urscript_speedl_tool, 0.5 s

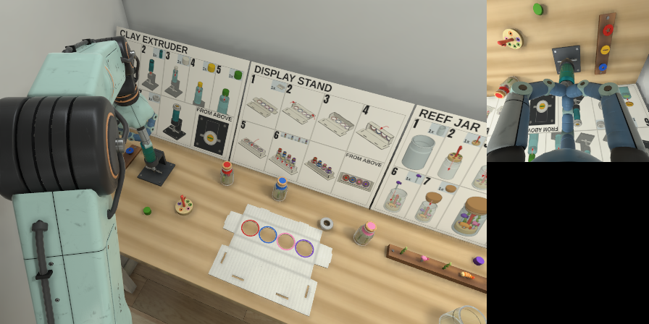R -235 607 539, 3 100 6, -53 -3 85, 1, tips 0 -11 132, 5 2 132, -8 4 132. Base. Camera 755, 3 79 61, 100 -4 0

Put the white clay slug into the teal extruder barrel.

speedl(in_tool([0.000, 0.000, 0.000, 0.00, 0.00, 0.00]), a=5)
rq_move(202)
set_thumb([0.000, -0.028, 0.002])
set_index([0.034, 0.019, 0.002])
set_middle([-0.028, 0.017, 0.000])
set_base([0.000, 0.000, 0.000])
